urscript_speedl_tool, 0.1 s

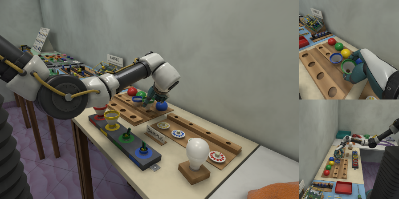R 6 312 709, -46 85 26, 43 -4 90, 36, tips 15 21 124, 23 74 125, 6 71 125, -11 43 56, -22 42 51. Base. Camera 372, 2 39 92, 100 -4 0

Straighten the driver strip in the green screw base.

speedl(in_tool([0.000, 0.000, 0.000, 0.00, 0.00, 0.00]), a=5)
rq_move(197)
set_thumb([0.000, 0.000, 0.000])
set_index([0.000, 0.000, 0.000])
set_middle([0.000, 0.000, 0.000])
set_ring([0.000, 0.000, 0.000])
set_little([0.000, 0.000, 0.000])
set_base([0.000, 0.000, 0.00])
